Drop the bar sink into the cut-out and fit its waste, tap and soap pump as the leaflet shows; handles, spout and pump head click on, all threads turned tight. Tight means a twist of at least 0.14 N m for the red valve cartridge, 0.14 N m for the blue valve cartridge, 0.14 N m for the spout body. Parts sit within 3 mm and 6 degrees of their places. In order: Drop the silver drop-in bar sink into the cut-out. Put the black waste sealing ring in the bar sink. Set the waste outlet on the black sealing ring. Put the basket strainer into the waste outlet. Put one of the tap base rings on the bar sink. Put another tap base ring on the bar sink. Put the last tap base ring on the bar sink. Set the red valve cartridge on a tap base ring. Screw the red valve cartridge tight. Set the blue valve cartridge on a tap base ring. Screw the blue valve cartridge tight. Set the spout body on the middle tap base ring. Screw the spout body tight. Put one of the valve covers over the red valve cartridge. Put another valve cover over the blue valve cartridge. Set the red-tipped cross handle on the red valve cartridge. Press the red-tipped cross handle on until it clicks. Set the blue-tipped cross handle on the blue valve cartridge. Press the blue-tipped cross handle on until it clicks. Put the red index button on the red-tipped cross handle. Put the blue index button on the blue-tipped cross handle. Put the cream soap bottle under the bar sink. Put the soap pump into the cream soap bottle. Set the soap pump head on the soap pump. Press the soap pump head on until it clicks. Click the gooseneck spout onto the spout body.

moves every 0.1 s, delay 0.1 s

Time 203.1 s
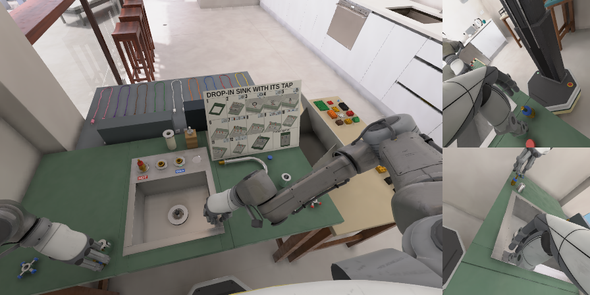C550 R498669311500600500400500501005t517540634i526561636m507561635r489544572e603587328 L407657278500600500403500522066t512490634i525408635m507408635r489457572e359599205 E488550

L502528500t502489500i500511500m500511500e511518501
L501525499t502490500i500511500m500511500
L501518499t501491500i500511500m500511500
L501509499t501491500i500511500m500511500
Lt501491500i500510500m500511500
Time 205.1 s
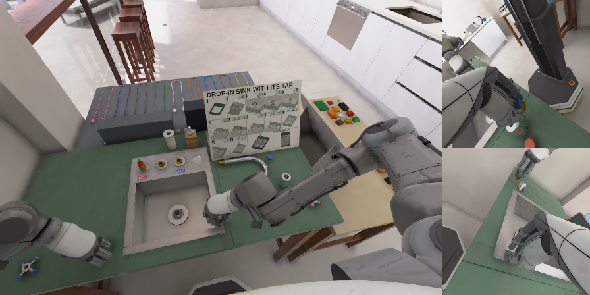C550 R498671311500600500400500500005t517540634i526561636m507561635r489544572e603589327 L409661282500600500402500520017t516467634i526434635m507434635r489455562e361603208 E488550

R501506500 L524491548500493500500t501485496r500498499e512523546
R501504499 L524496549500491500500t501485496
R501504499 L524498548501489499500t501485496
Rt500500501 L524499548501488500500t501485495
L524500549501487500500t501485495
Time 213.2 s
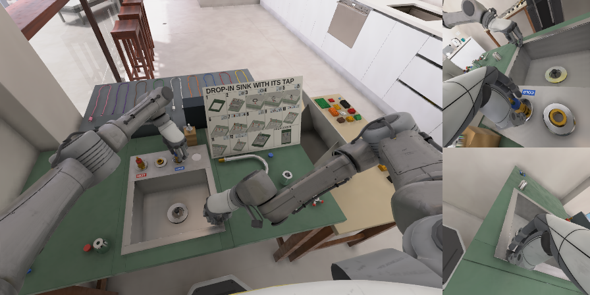C550 R498667310500600500400500500007t516538635i526561636m507561635r489544571e603585328 L453662376500600497421501561033t514474634i526425636m507425635r489456571e426587314 E488550

Rt500497501e501507504 Le491514499
Rt500498501e501507503 L499499498e493513500
R500504499e501506503 Le496511500
Re501505502 L499500498e497508501
R500505499 Le501504501
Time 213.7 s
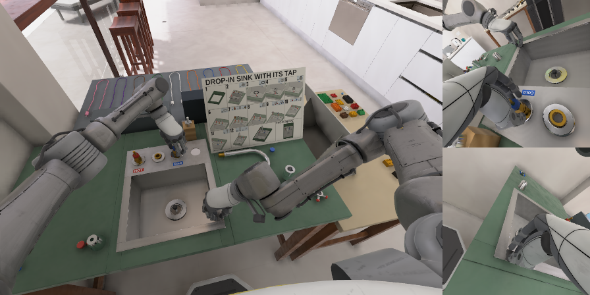C550 R498658310500600500400500500006t517539635i526561636m507561635r489544571e603579330 L453653376500600497421502561033t514474634i526425636m507425635r489456571e418587313 E488550

hold
Rt500498500
hold
Rt500499500
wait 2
L500499498502502500500
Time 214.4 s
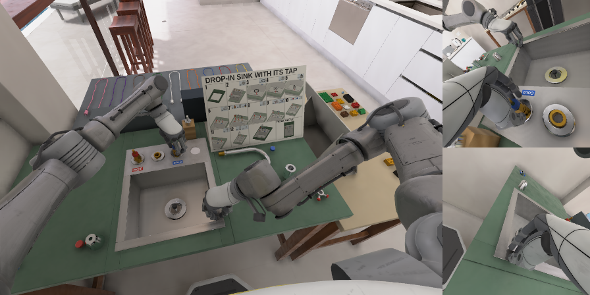C550 R498657310501600500400501500006t517539635i526561636m507561635r489544571e603578331 L453652376500600497421502561033t514474634i526425636m507425635r489456571e418587313 E488550

L500499497503503500500
L499499497503499500500
L499500498502493500500
L500499499502482503500
Rt500499500 L501499499503471506500
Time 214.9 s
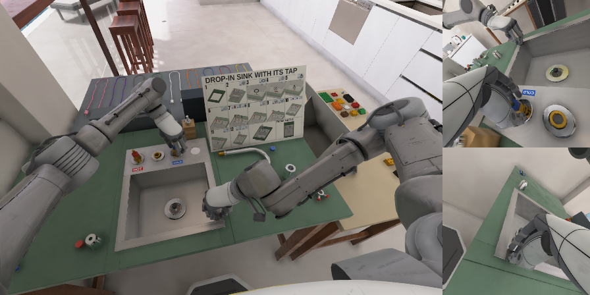C550 R498657310500600500400500500005t517540634i526561636m507561635r489544571e603578331 L453652375499600501418498557033t514474634i526425636m507425635r489456571e414589310 E488550

L502498499504461512500
R500504499 L503498499504453518500
L505498501502450521500
L505499503499450520500
L504499504497449515500
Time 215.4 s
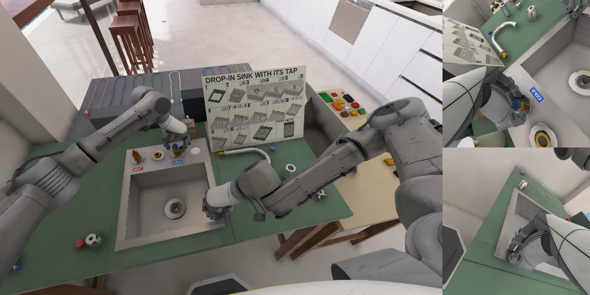C550 R498657311501600500400501500005t517540634i526561636m507561635r489544571e603578331 L454651376470595493406470483033t514474634i526425636m507425635r489456571e403596302 E488550

L501499504496450510500
L499499503498458505500
L498499501500469502500
Rt500498501 L498500499500482500500
hold
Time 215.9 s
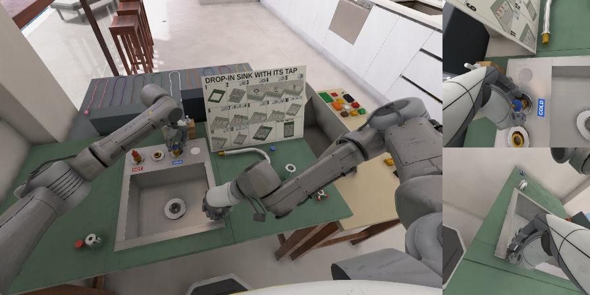C550 R498657310500600500400500500005t517540634i526561636m507561635r489544571e603578331 L454651376474591466446458427033t514474634i526425636m507425635r489456571e407600302 E488550

hold
hold
Lt500498500i500504500m500503500
L499500499500502500500t501494501i500508500m500507500
Rt499497501 L499500499500504500500t501491501i500506500m500510500
L500499499500507500500t502490501i500506500m500500499
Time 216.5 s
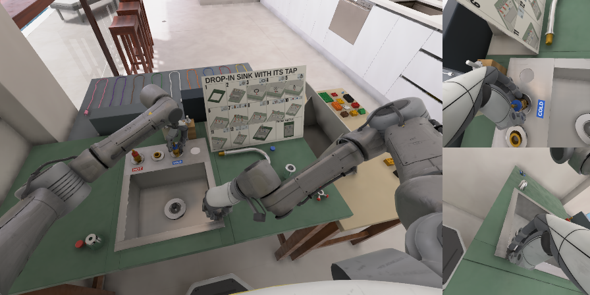C550 R498657310500600500400500500004t517541634i526561636m507561635r489544571e603578331 L454651376475591466447458427029t515473634i526429636m507427636r489456571e407600301 E488550

L500500498500516500500t500499500m500502499
L500500496500526500500t501492497i499505498m500506497r500500499
Rt499496501 L501500496500538500500t501485494i498507497m500510497r500500497
L501500495500548500500t502481494i498508497m500512496
L500499495500552500500t502481494r500500497
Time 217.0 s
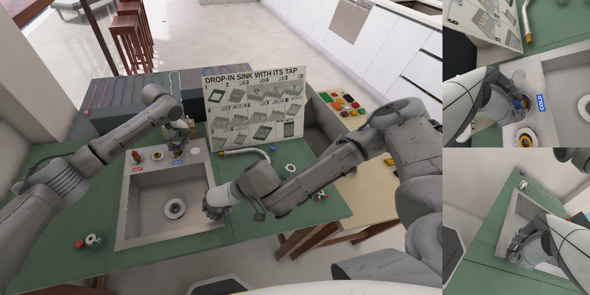C550 R498657310500600500400500500004t517541634i526561636m507561635r489544571e603578331 L454651376464591478423458452021t515469634i526434635m507428635r489456570e406597303 E488550

L499499495499553500500t502480494i499508498r500500497
L498499495499553501500t502480494r500500497
L498499495500553501500t502480493r500500497
L497499496500553501500t502480493r500499497
Rt499495501 L497499496499553501500t502480493r500499497
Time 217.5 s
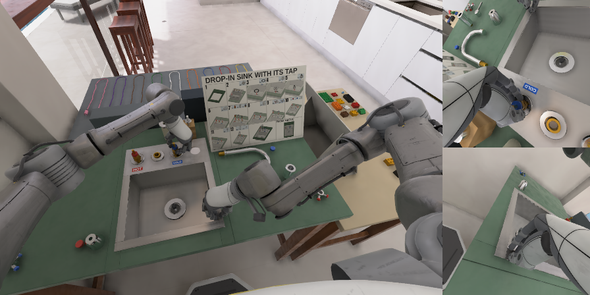C550 R498657310500600500400500500004t517540634i526561636m507561635r489544571e603578331 L454651376462591518417458537021t515469634i526435635m507429635r489456565e406590307 E488550

Rt499495501 L496499497500553501500t502480493r500499497
Rt499496501 L496499498500553501500t502480494
Rt499496502 L496499498500553501500t502480494r500499498
L496499499501551501500t501482495i498506498m499510497
L497499500501543501500t502480494i498507498m499511497r499499499
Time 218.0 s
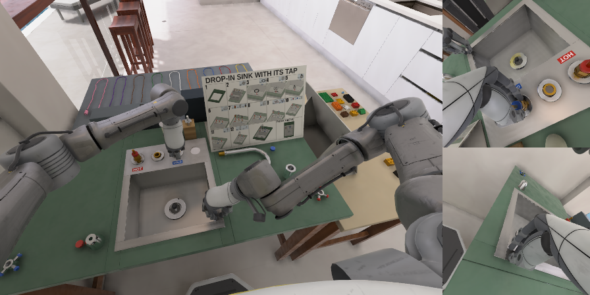C550 R498657310500600500400500500005t517540634i526561636m507561635r489544571e603578331 L453651375494591541484458589021t515469634i526435635m507429635r489455561e405585309 E488550

L498499500501532501500t502479494
L499499499501517501500t502479493i499507497
L500499499501506500500t501480493m500510496
Lt501479493
Rt499496500 Lt501479494
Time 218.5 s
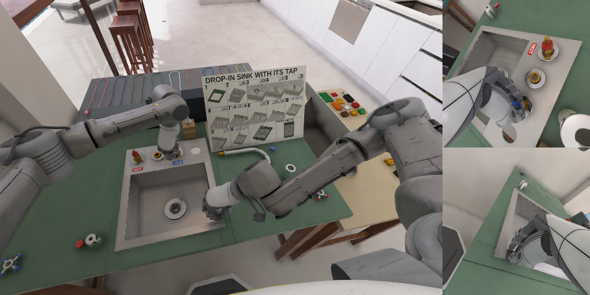C550 R498657310500600500400500500005t517540635i526561636m507561635r489544571e603578331 L453651375513591539528459587021t515469634i526435635m506430636r488454560e404582310 E488550

Lt501484496i499505499m500508498
L501499499501499500500t500495499i500502500m500503500
L501499499501497500500t500501500i500499500m500499500
L501499499501494500500
L501499499502488500500t500501500i500499500
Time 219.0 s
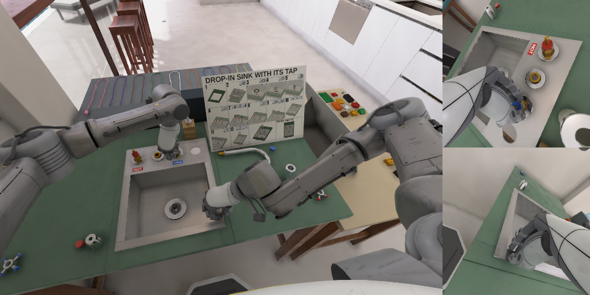C550 R498657310500600500400500501006t517539634i526561636m507561635r489544571e603578331 L453651376513591539527459587022t515470634i526435635m506429636r488454560e405582310 E488550

L502499499501477500500i500499500m500498500
L503499498501465500500t500503500i500497500m500497500
L504500499500454500500t499504500i500492500m500495500r500501503
Rt500498500 L504499500500447500500i499490500m500497500r501502506e505508498
Rt500498500 L504499501500443500500t500501500i499491500m500499500r501502508
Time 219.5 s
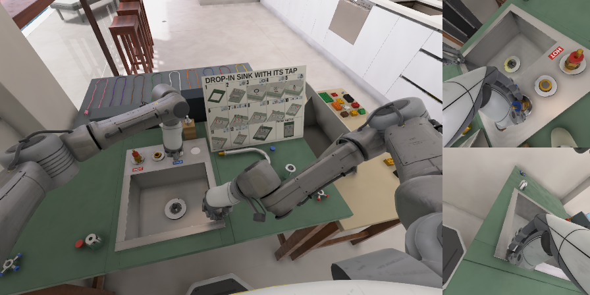C550 R498657310500600500400500500006t517539634i526561636m507561635r489544571e603578331 L453651376491591542482458589029t515473634i526431635m506426636r488454561e406585309 E488550

Rt500498501 L503500502500442500500i500497501r501502507
L503500502501442499500i500501501r500501505
L502499503501442500500i500502500
Rt500498501 L501499503501442500500
L500500503500442500500r500500501
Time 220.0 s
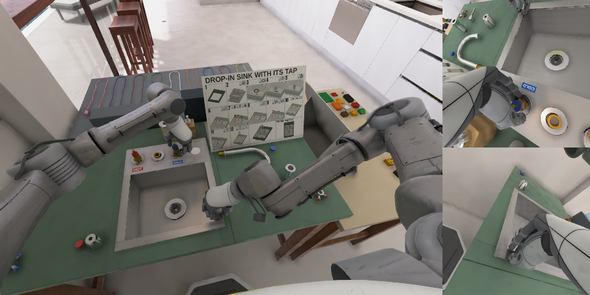C550 R498657310500600500400500500006t517539634i526561636m507561635r489544571e603578331 L454651376459590513414457527034t514474634i525424636m506425636r489457570e407591307 E488550

Rt500499501 L499500504501443500500
L497500503501444500500
L497499502501454500500
L497499501501466500500
L499499500501481500500
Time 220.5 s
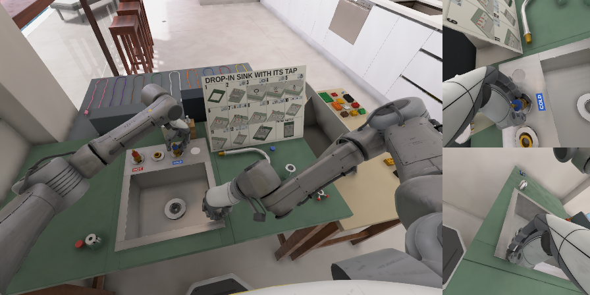C550 R498657310500600500400500500005t517540635i526561636m507561635r489544571e603578331 L454651376468591472431457442034t514474634i525425635m506425636r489457571e407598303 E488550

Rt500498500
hold
hold
L499500499t501496500i500503500m500504500
L499500499500502500500t501492500i500506500m500508500
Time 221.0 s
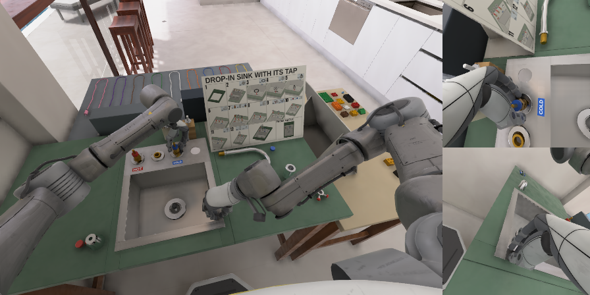C550 R498657310500600500400500500005t517540634i526561636m507561635r489544571e603578331 L454651376473591468441458431034t514474634i525425635m506425636r489457571e407600302 E488550

L499500499500504500500t502489500i500509500m500510500
L500499499500507500500t501495500m500500499
L500499498500516500500t500499499i501500500m500503499
L500500497500526500500t501491497i500502499m500506497r500500499
L501499496500538500500t502484495i499506498m500511497r500500497
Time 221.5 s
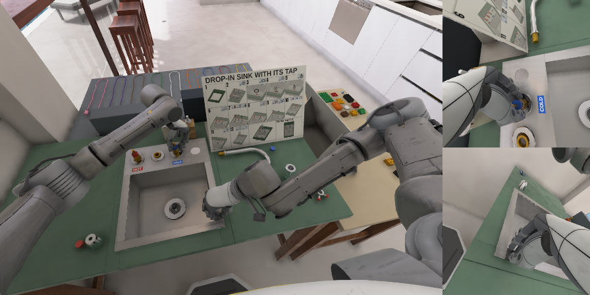C550 R498657310500600500400500500005t517540634i526561636m507561635r489544571e603578331 L454651376467591474430458443024t515469635i526430636m506428636r489457571e407599302 E488550

L501499495500548500500t501485496m500510497
L500499494499552500500t501486496r500500497
L499499494499553500500t501485496i499506498m500509496r500500497
L498499494500553500500t501483495i499507498m500510496r500500497
Rt499497501 L498499494500553501500t502483495r500500497
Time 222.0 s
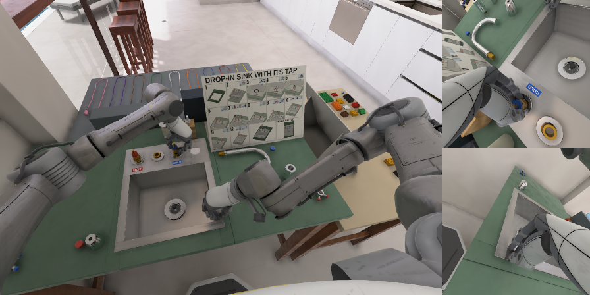C550 R498657310500600500400500500004t517540634i526561636m507561635r489544571e603578331 L454651376459591509411458519021t516467634i526431635m506430636r489457567e406592306 E488550

L497499495500553501500t502481494i499507498m500511496r500499497
L496499495499553501500t502480494i499508498r500499497
L496498496499553501500t502480494r500499497
Rt499496501 L495499497500553500500t502480494
L495499498500554500500t502480493m500511495r500499498
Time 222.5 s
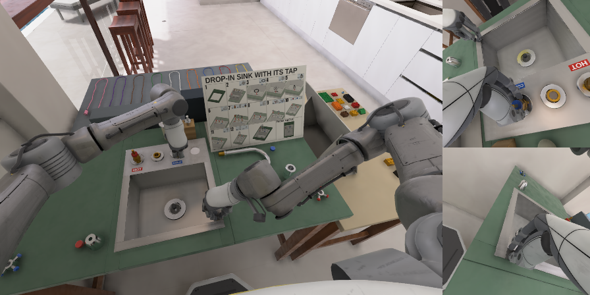C550 R498657310500600500400500500004t517541634i526561636m507561635r489544571e603578330 L453651375485591539466458584021t516468634i526431635m507430636r489456562e406586309 E488550

L495499499500552501500t502479493
L496498499501542501500t502480494r500498499
L497498500501531500500t502480494
Rt499495501 L498498499501517500500t502480494
Lt502480494
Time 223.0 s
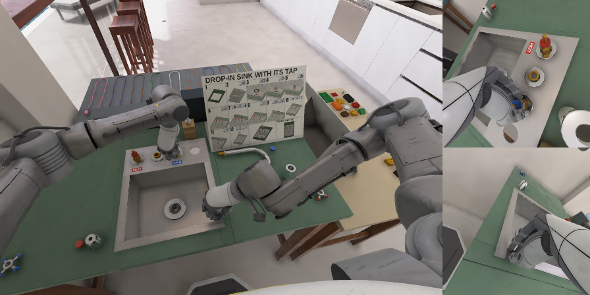C550 R498657310500600500400500500004t517541634i526561636m507561635r489544571e603578331 L453652376516591539534458584021t516468634i526431635m507430636r489454560e404582310 E488550

Lt502480494
Lt502479494
Lt501484496i499506499m500508497
Lt500495499i500502500m500503499
L500498499500498500500t500501500i500499500m500499500
L500499499500494500500
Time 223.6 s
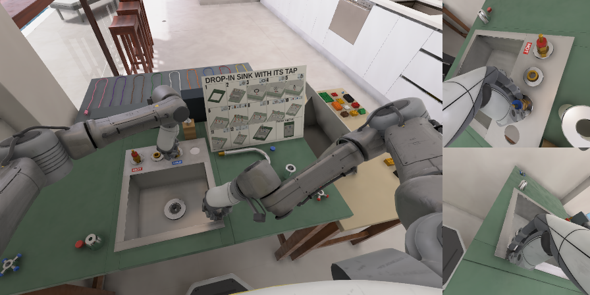C550 R498657310500600500400500500005t517540634i526561636m507561635r489544571e603578330 L453651375517591539535458584022t515469635i526431636m507430636r489453560e404581310 E488550

L500499499501489500500i500499500m500499500
L501499498501480500500t500500499i500499500m500499500e502500501
L502499498500469500500t500502500i500497500m500497500
L503499499500459500500t499505500i500495500m500495500r500501503
L504499499501452499500t499505500m500497499r500501506
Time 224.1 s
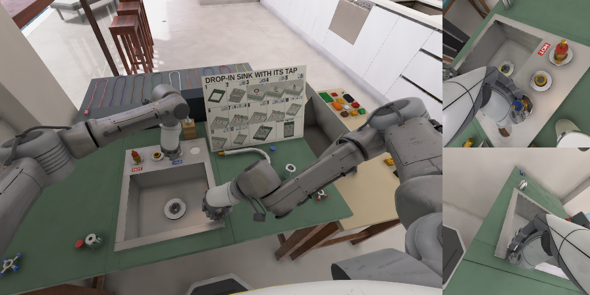C550 R498657310500600500400500500005t517540634i526561636m507561635r489544571e603578331 L453651376501591542502458591028t515471634i526428635m507427636r489453560e405582310 E488550

L504500499501449499500t500503500r500501506
L503500501500448500500r500501506
L503500502500448500500t500499500r500502505
L503499502500449500500r500502504
Rt499495502 L502499502500449500500
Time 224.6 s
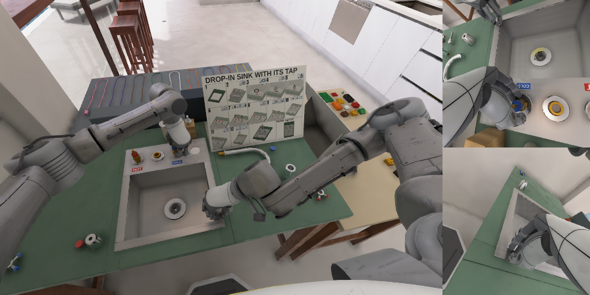C550 R498657310500600500400500500005t517540634i526561636m507561635r489544571e603578331 L454651376466590526428457555034t514475634i526425635m507425635r489456569e407588308 E488550

L501499502501448500500r500500501
L501499503501449500500
L500500503501449499500
L499499503501448500500
L498500502500450500500
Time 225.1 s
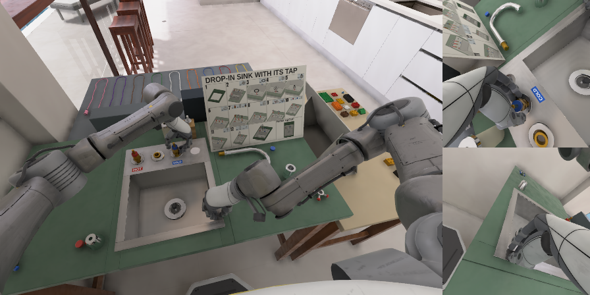C550 R498657310500600500400500500005t517540635i526561636m507561635r489544571e603578331 L454651376459591487414458473033t514474634i526425635m507425635r489457571e406594305 E488550

L498499502501459500500
L498500501501470500500
L499499500500484500500
L500500499500495500500
Rt499496500 L500499499
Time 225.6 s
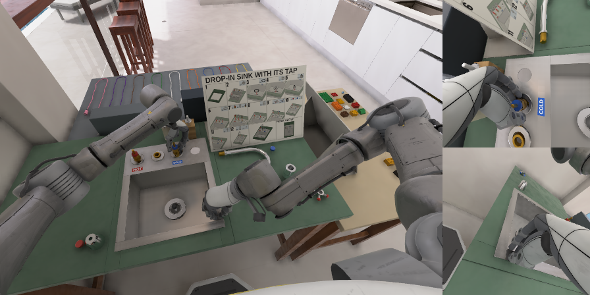C550 R498657310500600500400500500005t517540635i526561636m507561635r489544571e603578331 L454651377473591467441458431033t514474634i526425635m507425635r489457571e407599302 E488550

hold
hold
hold
Lt501496500i499504500m500503500
L500499499500501500500t501492500i499507500m500507500
L500499499500503500500t502489500i500510500m500510500
